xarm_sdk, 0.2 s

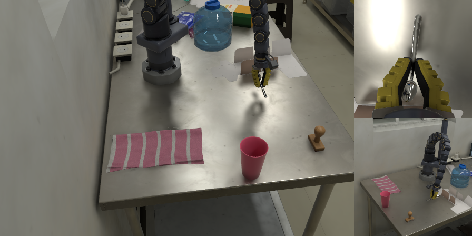R 395 109 53, 16 -14 -98, -69 -73 -1, 1. Camera 827 -797 791, -51 53 -68, 76 64 -7
arm.set_servo_cartesian([394.6, 109.3, 53.5, -179.3, -12.4, -43.5])
arm.set_gripper_position(10)

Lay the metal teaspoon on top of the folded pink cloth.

arm.set_servo_cartesian([380.4, 67.2, 58.5, -179.3, -12.4, -50.5])
arm.set_gripper_position(2)
